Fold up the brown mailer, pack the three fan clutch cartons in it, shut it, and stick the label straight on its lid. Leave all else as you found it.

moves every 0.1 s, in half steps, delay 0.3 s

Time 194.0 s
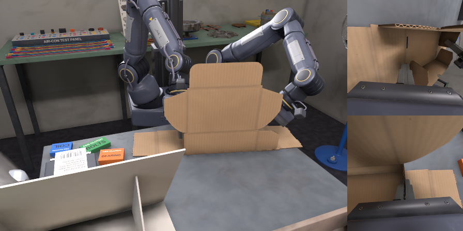C528 R507616428505584447401499489002e471518511 L566621446432573498427432497000e607547519

R497530508 L552506414
L513508426500500500500
L461510440
L445506477
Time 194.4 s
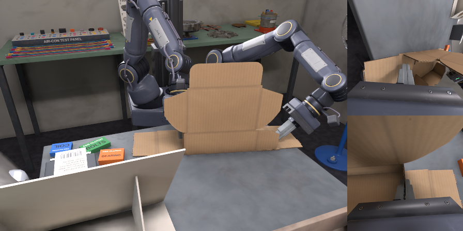C528 R507616428505584447401499489002e471518511 L580620430430571491430429490000e608558510

L467502520
L489498548496498500500
L491498551488500498500
L485498547486498497500
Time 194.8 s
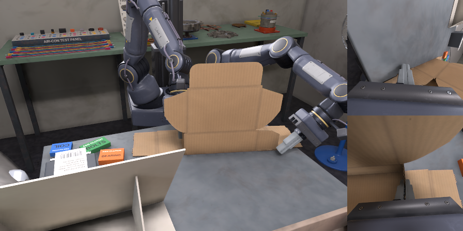C528 R507616428505584447401499489002e471518511 L577622419430571492430429490000e602568499

L478498546486494497500
L465496542490488496500
L457496537493484494500e502450553
L447494524496482495500
